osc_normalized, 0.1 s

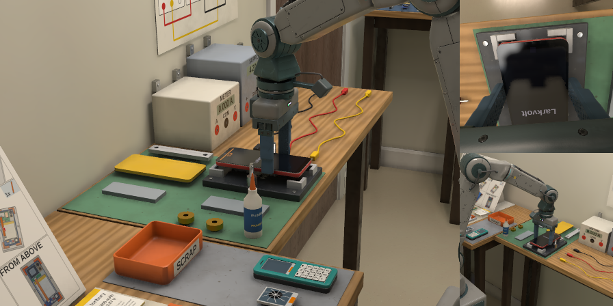R 494 -120 47, 0 0 -100, -14 99 0, 75. Base. Camera -79 926 539, 50 -78 -37, -85 -53 -2

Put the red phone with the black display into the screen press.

[0.000, 0.000, -0.016, 0.000, 0.000, 0.000, -0.17, 0.000, 0.000, 0.000]
